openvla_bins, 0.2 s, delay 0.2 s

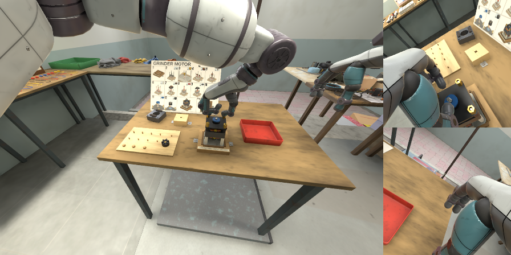R 489 -104 459, 0 79 61, 13 -60 79, 90, tips 22 3 153, 34 113 155, 9 113 154. L 96 -45 499, 5 75 66, 99 6 -14, 19, tips 24 -31 133, 25 -86 135, 9 -54 92. Base. Head 4 38. Camera 419, 0 -79 -61

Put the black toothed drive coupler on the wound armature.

128 128 128 128 128 128 193 128 128 128 128 128 128 128 128 128 128 127 128 128 128 128 41 128 128 128 128 128 128 128 128 128 128 128 128 128 128
